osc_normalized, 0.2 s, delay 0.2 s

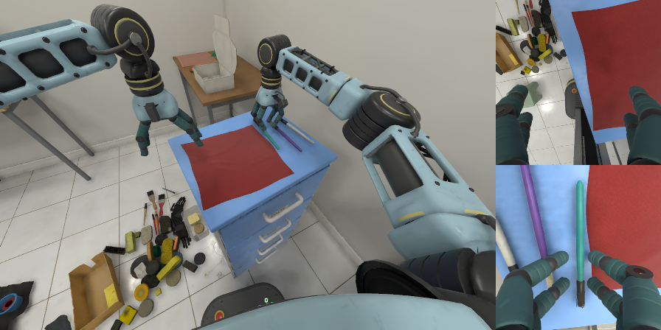R 604 -218 996, 0 1 -100, -16 99 1, 21, tips 19 -19 131, 19 19 131, -19 19 131, -19 -19 131. L 492 83 1067, 0 0 -100, 0 -100 0, 112, tips 19 66 131, 19 -66 131, -19 -66 131, -19 66 131. Base. Head -15 49. Camera 130 -20 1348, 63 -17 -75, -26 -97 0

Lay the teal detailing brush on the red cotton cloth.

[-0.003, 0.004, -0.058, 0.000, 0.000, 0.000, 0.62, 0.000, 0.000, 0.000, 0.000, 0.000, 0.000, 0.000, 0.000, 0.000, 0.000, 0.000, 0.000, 0.000, 0.000, 0.000, 0.000, 0.000, 0.000, -1.00, 0.000, 0.000, 0.000, 0.000, 0.000, 0.000, 0.000, 0.000, 0.000, 0.000, 0.000, 0.000, 0.000, 0.000, 0.000, 0.000, 0.000]
